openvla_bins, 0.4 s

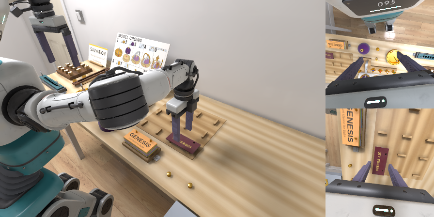R 77 91 723, 5 80 59, 65 -48 59, 66. L -396 -189 754, 6 80 60, -90 -21 37, 128. Base. Camera 580, -6 -80 -60

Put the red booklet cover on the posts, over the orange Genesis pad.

129 146 141 131 129 128 132 128 128 128 128 128 128 255 128 128 128
